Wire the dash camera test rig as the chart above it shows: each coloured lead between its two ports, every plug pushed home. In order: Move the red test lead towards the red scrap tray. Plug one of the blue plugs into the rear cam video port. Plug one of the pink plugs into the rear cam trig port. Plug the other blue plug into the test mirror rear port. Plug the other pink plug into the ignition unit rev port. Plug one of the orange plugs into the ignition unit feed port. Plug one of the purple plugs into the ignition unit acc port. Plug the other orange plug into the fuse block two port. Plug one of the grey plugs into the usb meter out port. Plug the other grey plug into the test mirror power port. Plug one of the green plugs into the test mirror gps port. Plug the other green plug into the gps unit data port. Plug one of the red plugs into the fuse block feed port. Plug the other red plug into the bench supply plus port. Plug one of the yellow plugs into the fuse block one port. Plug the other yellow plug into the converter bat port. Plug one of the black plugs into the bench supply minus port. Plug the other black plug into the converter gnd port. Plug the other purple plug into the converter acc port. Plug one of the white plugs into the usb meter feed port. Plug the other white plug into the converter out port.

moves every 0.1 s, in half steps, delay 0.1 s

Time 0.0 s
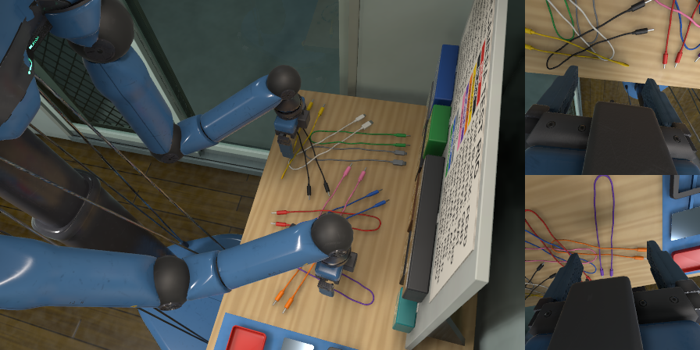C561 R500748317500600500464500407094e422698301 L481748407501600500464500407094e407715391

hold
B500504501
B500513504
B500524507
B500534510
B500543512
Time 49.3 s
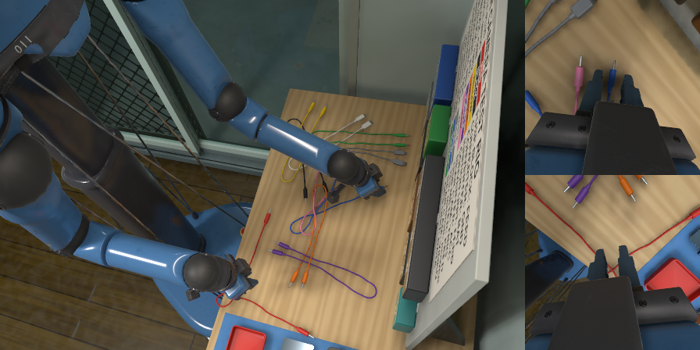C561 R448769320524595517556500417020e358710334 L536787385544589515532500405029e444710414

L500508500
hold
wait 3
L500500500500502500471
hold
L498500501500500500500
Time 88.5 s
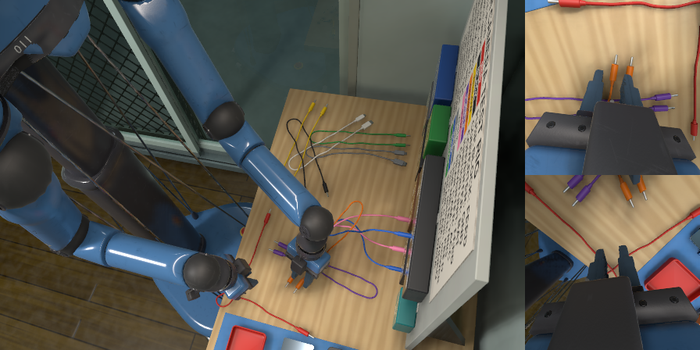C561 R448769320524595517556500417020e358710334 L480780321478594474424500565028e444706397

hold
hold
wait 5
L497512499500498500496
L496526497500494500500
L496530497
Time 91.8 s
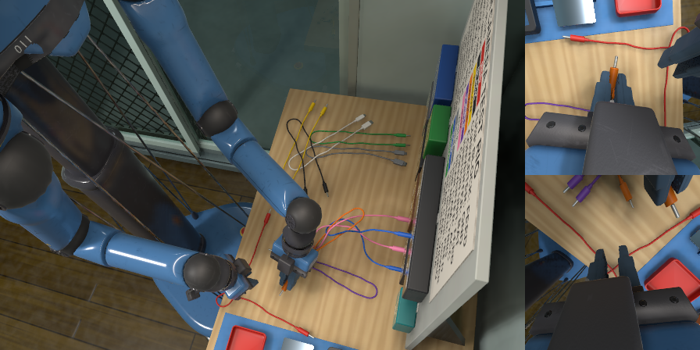C561 R448769320524595517556500417020e358710334 L470762315475588459414500551011e436710403

L488470551498452501500
L506488585508442498500
L520500609514434497500
L533508620520430499500
L543510622519426502500
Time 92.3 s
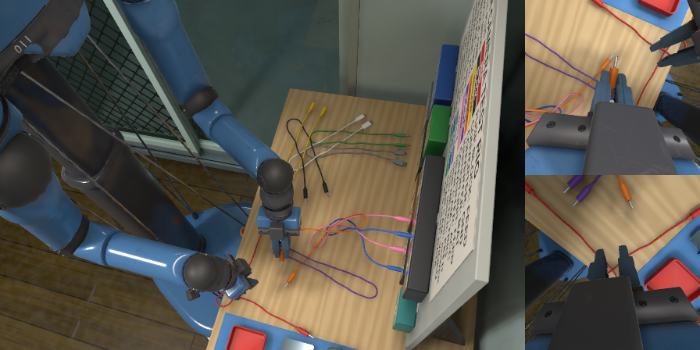C561 R448769320524595517556500417020e358710334 L472758338500591459400500498011e422715424

L552510619514422502500
L564508615510418502500
L575506610507416501500
L581504605504416500500
L586504602502416499500
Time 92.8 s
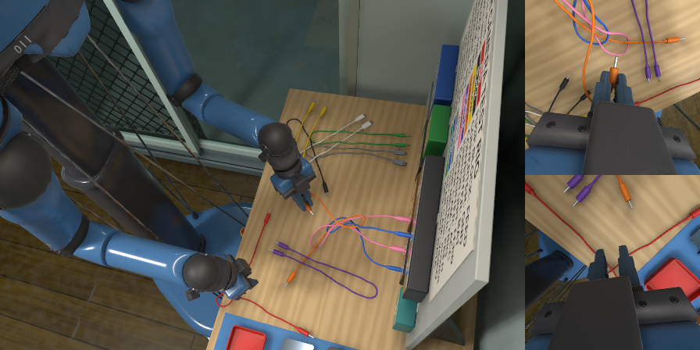C561 R448769320524595517556500417020e358710334 L490759369524594476429500429011e414715432

L598508585502424499500
L607516564502436499500
L614522529502458499500
L616526499502478499500
L612524481
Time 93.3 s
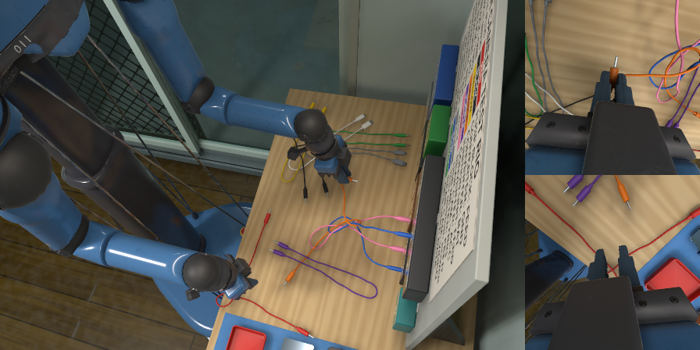C561 R448769320524595517556500417020e358710334 L519764382532594490471500404011e429714423

L602520475
L586512476499500498500
L572506479
L555502485
L542500490
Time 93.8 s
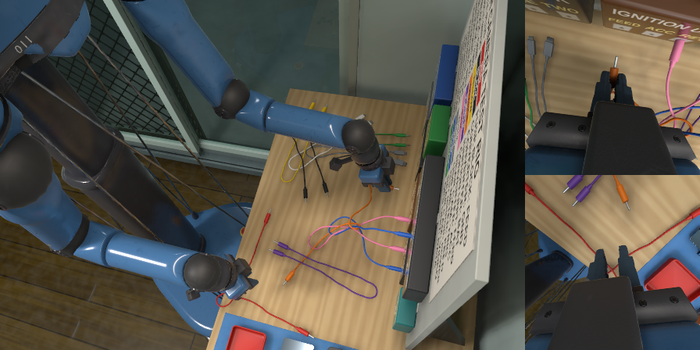C561 R448769320524595517556500417020e358710334 L541767376533594491472500404011e449709414

L529500492
L521500493
L512500496
hold
hold
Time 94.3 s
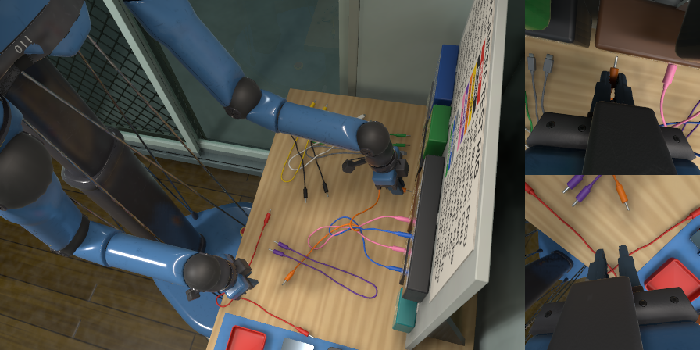C561 R448769320524595517556500417020e358710334 L546768374533594490472500404011e454706412

hold
hold
hold
hold
hold
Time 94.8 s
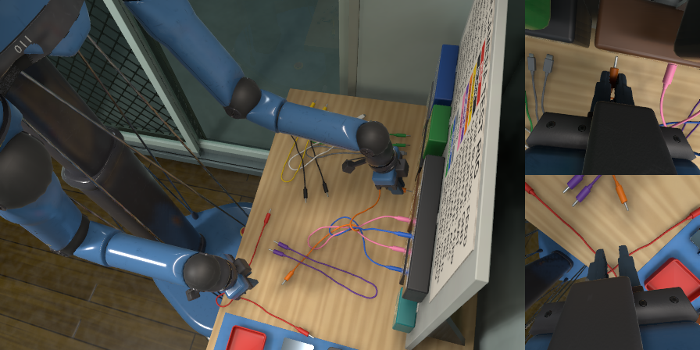C561 R448769320524595517556500417020e358710334 L546768374533594490472500404011e454706412

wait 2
L502500499
L504500498
L508498498
L510500497
L510500497
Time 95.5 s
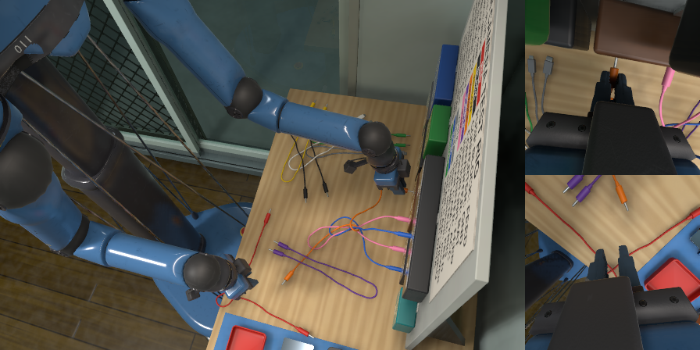C561 R448769320524595517556500417020e358710334 L547768374533594491472500404011e455705412

L512498496
L513498495
L516498496
L516496496
L515496494
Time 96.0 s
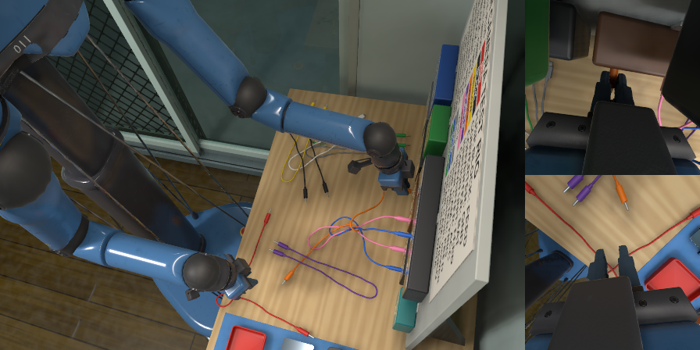C561 R448769320524595517556500417020e358710334 L549768373532594491472500404011e458704411

L520496494
L521496493
L526496493
L523496493
L528494492
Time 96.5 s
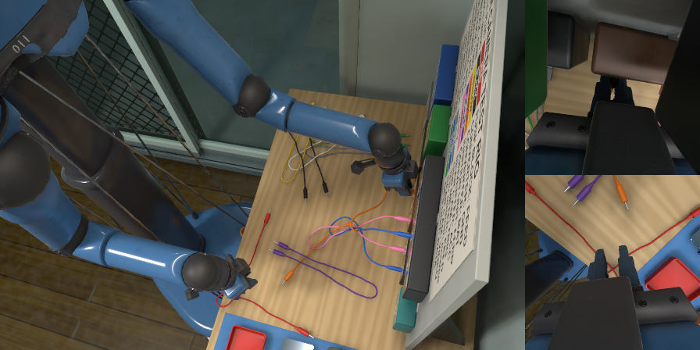C561 R448769320525595517556500417020e358710334 L551768373531595491472500404011e460702410

L531494491
L504504500500500500500
hold
L502504499
hold
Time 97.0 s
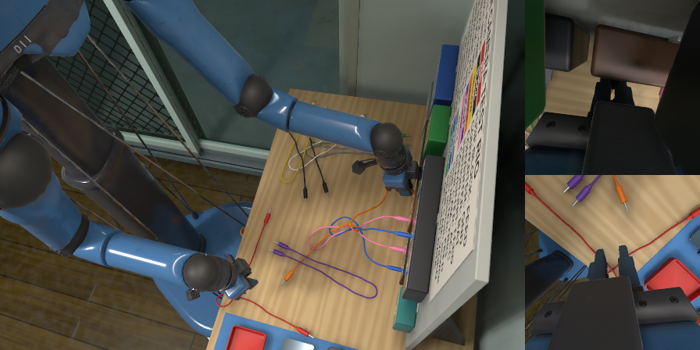C561 R449769320524595517556500417020e358710334 L551768373530595491472500404011e461702410

L504502498
hold
L504502498500500500517
hold
hold
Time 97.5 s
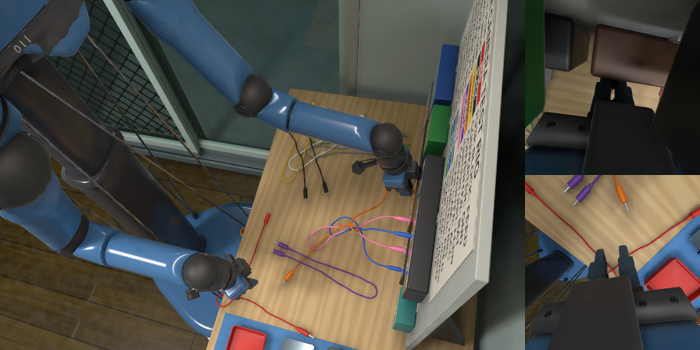C561 R448769320524595517556500417020e358710334 L551768373530595491472500404011e461702410

hold
hold
hold
L498498501
hold
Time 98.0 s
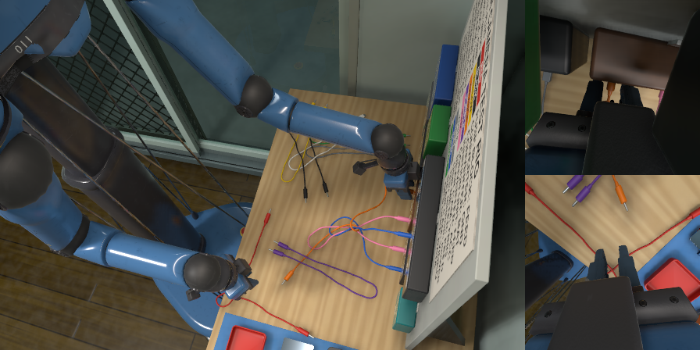C561 R448769320524595517556500417020e358710334 L551768373530595491472500404028e461702409

hold
hold
R506502508500480500506 L492486502
R512502519500458500500 L480472506
R518504527500438500500 L461468511
R519506533500422500500 L440474520499504498500
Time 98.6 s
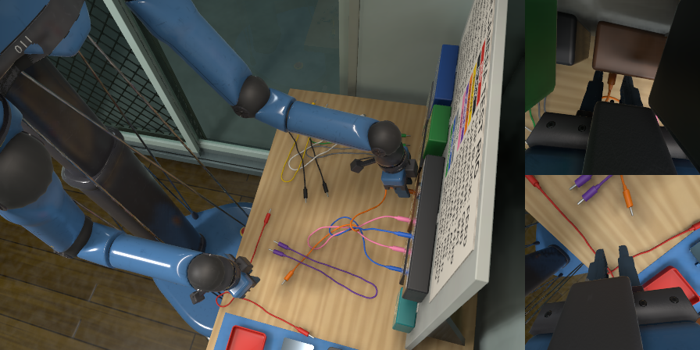C561 R450769323520596522573500431020e363712332 L548764373530595491472500404028e456705411

R523504535502414499500 L428484530497514495500
R523504535502410499500 L422496540497524490500
R522506534500408500500 L420502546495532487500
R522506534500408500500 L423502547493534486500
R524506533500408500500 L430502543492532488500
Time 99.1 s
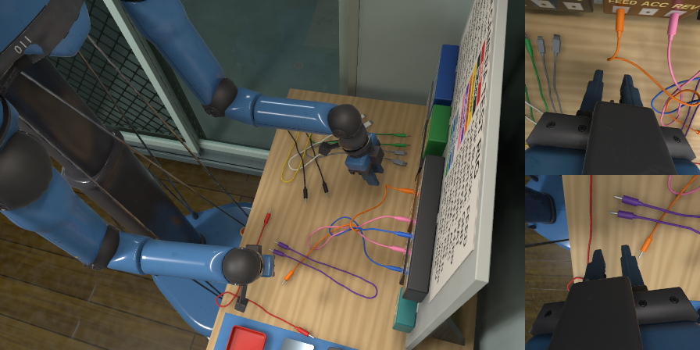C561 R456771332497595530600500509026e381715326 L528761383535592482453500412028e430714424

R523506531500410500500 L440502536493528490500
R524506528502412499500 L453502527494522492500
R524508524502416499500 L469502518497514495500
R520514521500428500500 L484502508499506498500
R515522517500446500500
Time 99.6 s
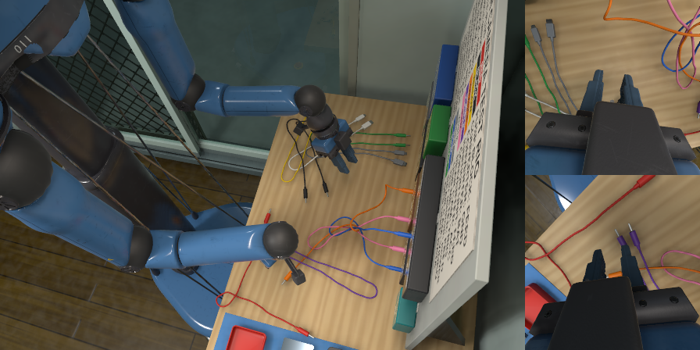C561 R463774340476595518561500579026e398714326 L515761391537588470436500423028e416715429

R509528509500468500500
R504528503
R500518500502498499500
hold
hold
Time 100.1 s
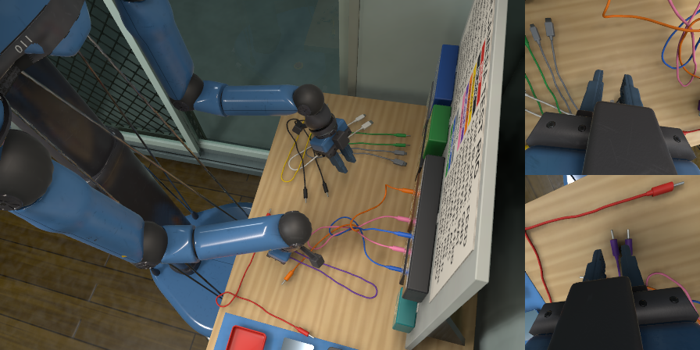C561 R464780342472595513543500590026e402714326 L515762391537588470436500423028e416715429

hold
R500512500500500500494
R500526500498498501500
R500532500
R500532500
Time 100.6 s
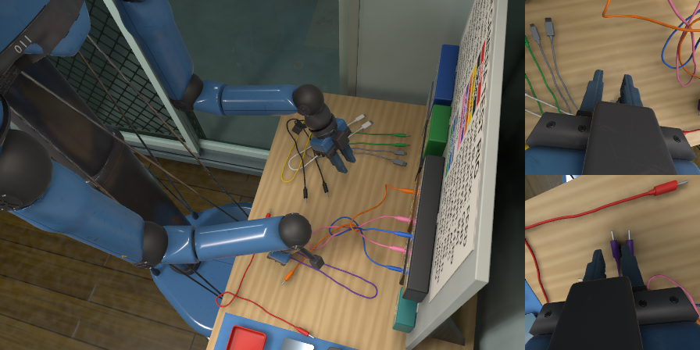C561 R464784342472595512542501591020e403714327 L515762391537588470436500423028e416715429

R500524500
R500516500
R502508499
hold
hold
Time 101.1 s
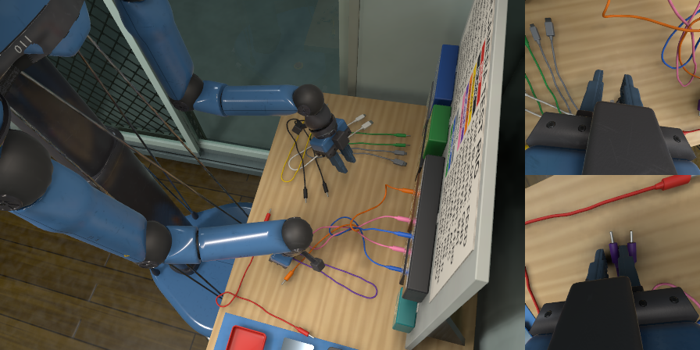C561 R464789341472595512542501591020e404713327 L515762391537588470436500423028e416715429

hold
R498500501500500500480
hold
hold
R500498500
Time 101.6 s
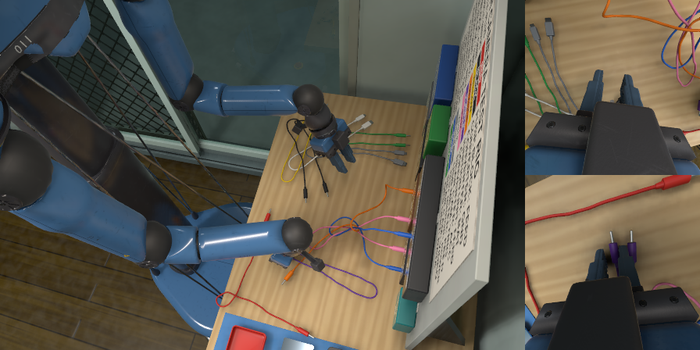C561 R464789342472595512542501591013e404713327 L515762391537588470436500423028e416715429

hold
hold
hold
hold
R500482500
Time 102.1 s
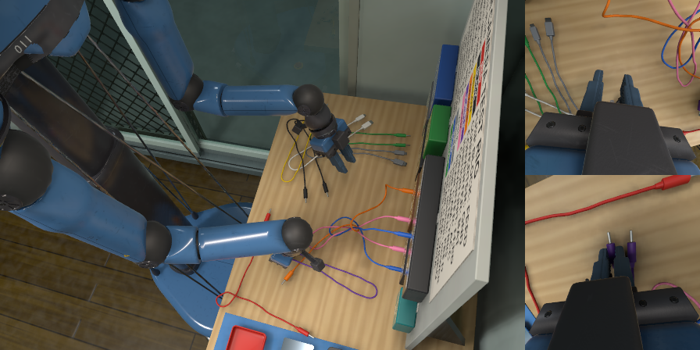C561 R464789342472595512542501591010e404713327 L515762391537588470436500423028e416715429

R500462496
R499448480
R499444460500502500500
R498460436500504500500
R498482418500506500500
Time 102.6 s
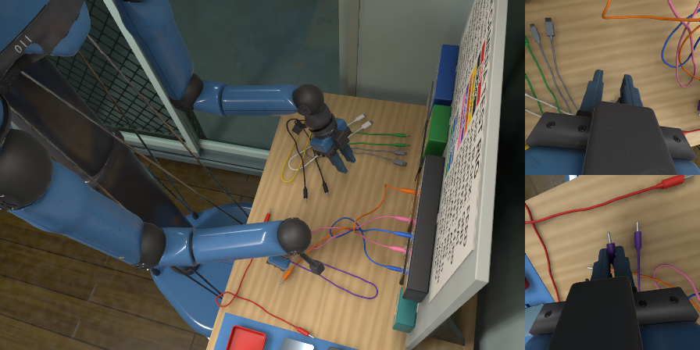C561 R464777333473595513544500590010e401714325 L515762391537588470436500423028e416715429

R499496411
R500504412498504501500
R499520424498506501500
R500534439
R500542464
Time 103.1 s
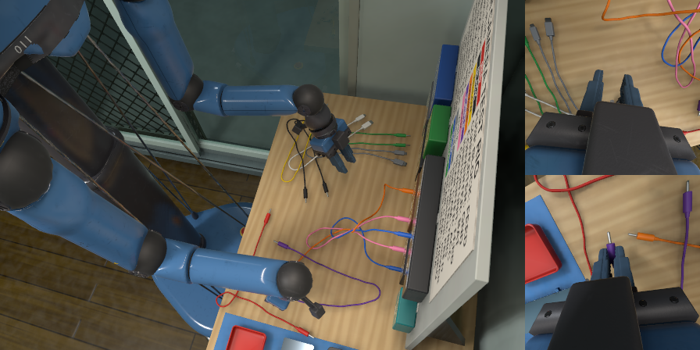C561 R464780312473595515548500588010e403714321 L515762391537588470436500423028e416715429

R501544484
R500536496
R500524500
R500512500
R500504500
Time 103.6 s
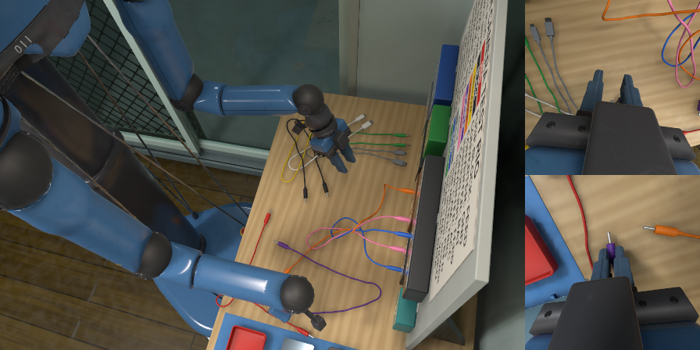C561 R464788310473595514548500588010e405713320 L515762391537588470436500423028e416715429

hold
hold
R500498500500502500513
hold
hold
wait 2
